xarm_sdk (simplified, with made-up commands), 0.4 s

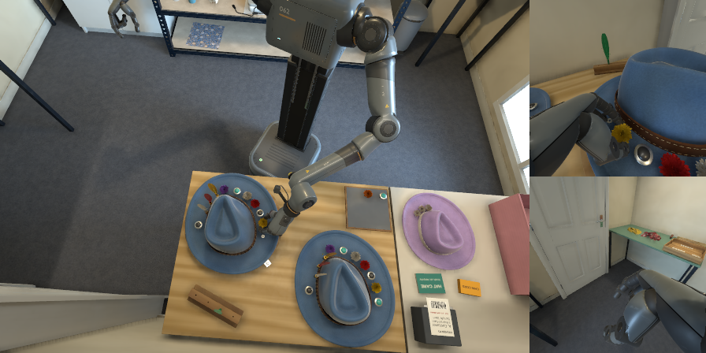R 295 -670 1130, 25 44 -86, 77 -63 -10, 31, tips 17 14 123, 26 79 125, 6 44 75, -13 40 67. L 666 168 891, 2 -49 -87, -97 -21 10, 15, tips 17 -25 124, 25 -68 125, 6 -44 68, -13 -41 61. Base. Camera 912 257 1963, -36 -16 -92, -48 88 4
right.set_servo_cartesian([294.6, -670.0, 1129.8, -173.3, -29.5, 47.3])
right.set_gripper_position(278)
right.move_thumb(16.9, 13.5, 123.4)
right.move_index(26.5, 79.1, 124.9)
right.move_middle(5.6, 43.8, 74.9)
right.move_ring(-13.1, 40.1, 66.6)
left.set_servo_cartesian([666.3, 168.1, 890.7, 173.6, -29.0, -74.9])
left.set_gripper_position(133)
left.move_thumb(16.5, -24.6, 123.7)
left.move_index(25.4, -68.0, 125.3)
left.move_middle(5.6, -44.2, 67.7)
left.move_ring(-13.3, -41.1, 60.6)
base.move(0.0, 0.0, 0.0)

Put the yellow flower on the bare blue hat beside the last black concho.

right.set_servo_cartesian([294.6, -669.5, 1130.1, -173.3, -29.5, 47.3])
right.move_thumb(17.0, 13.3, 123.4)
right.move_index(26.1, 78.6, 124.8)
right.move_middle(5.6, 43.8, 75.0)
right.move_ring(-13.3, 40.1, 66.7)
left.set_servo_cartesian([667.6, 167.5, 882.4, 173.6, -29.1, -75.0])
left.set_gripper_position(3)
left.move_thumb(18.5, -29.6, 122.7)
left.move_index(25.4, -62.2, 124.1)
left.move_middle(5.6, -44.2, 68.5)
left.move_ring(-13.2, -41.3, 61.3)
